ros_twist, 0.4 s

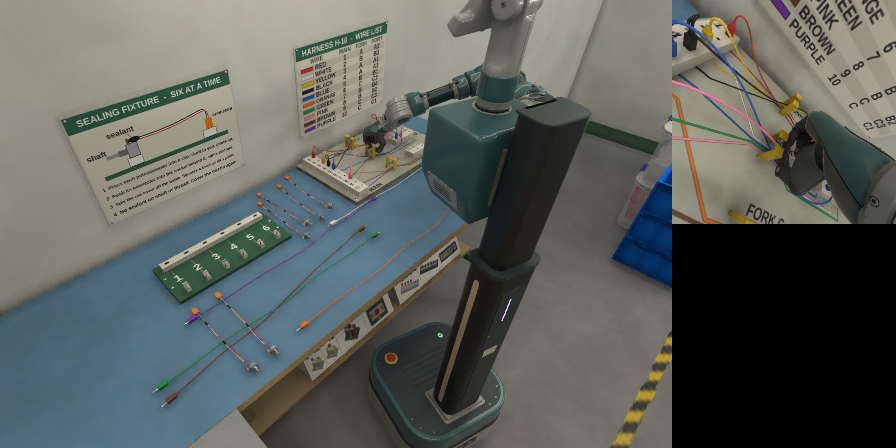R 575 -47 833, 4 -13 -99, 95 30 0, 0, tips 18 39 106, 19 49 107, 6 44 66, -10 41 59, -21 41 53. Base. Camera -539 655 1608, 68 -33 -65, -45 -90 -1

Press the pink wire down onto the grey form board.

twist: {linear: {x: -0.006, y: -0.002, z: -0.027}, angular: {x: -0.01, y: 0.01, z: -0.01}}
gripper: {position: 0.000}
thumb: {thumb_x: -0.001, thumb_y: -0.013, thumb_z: 0.003}
index: {index_x: -0.003, index_y: 0.020, index_z: 0.004}
middle: {middle_x: 0.000, middle_y: -0.002, middle_z: 0.009}
ring: {ring_x: 0.000, ring_y: 0.000, ring_z: 0.005}
little: {little_x: -0.001, little_y: 0.000, little_z: 0.006}
cmd_vel: {linear: {x: 0.000, y: 0.000}, angular: {z: 0.000}}
